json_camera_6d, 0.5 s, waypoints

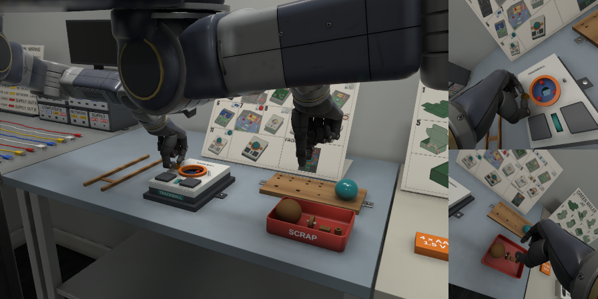R 152 12 684, -1 95 32, 48 -28 83, 12, tips 15 28 124, 15 66 126, 6 44 74, -10 40 66, -21 39 59. L -121 43 916, 1 95 32, -34 30 -89, 6, tips 16 -32 107, 18 -61 108, 6 -44 74, -10 -40 66, -21 -39 60. Base. Camera 382, 0 -95 -32
{"right": {"position": [0.152, 0.012, 0.684], "rotation": [-0.878, -0.159, 0.451, 0.478, -0.276, 0.834], "gripper": 0.012, "thumb": [0.015, 0.028, 0.124], "index": [0.015, 0.066, 0.126], "middle": [0.006, 0.044, 0.074], "ring": [-0.010, 0.040, 0.066], "little": [-0.021, 0.039, 0.059]}, "left": {"position": [-0.121, 0.043, 0.916], "rotation": [0.939, 0.100, -0.330, -0.344, 0.301, -0.889], "gripper": 0.006, "thumb": [0.016, -0.032, 0.107], "index": [0.018, -0.061, 0.108], "middle": [0.006, -0.044, 0.074], "ring": [-0.010, -0.040, 0.066], "little": [-0.021, -0.039, 0.060]}, "base": [0.000, 0.000, 0.000]}

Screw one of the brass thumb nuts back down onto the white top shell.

{"right": {"position": [0.152, 0.012, 0.684], "rotation": [-0.879, -0.159, 0.450, 0.477, -0.276, 0.834], "gripper": 0.012, "thumb": [0.015, 0.027, 0.124], "index": [0.015, 0.066, 0.126], "middle": [0.006, 0.043, 0.074], "ring": [-0.010, 0.040, 0.066], "little": [-0.021, 0.039, 0.059]}, "left": {"position": [-0.120, 0.045, 0.917], "rotation": [0.713, 0.225, -0.664, -0.701, 0.220, -0.678], "gripper": 0.002, "thumb": [0.018, -0.034, 0.105], "index": [0.018, -0.058, 0.106], "middle": [0.006, -0.044, 0.070], "ring": [-0.010, -0.040, 0.062], "little": [-0.020, -0.039, 0.057]}, "base": [0.000, 0.000, 0.000]}
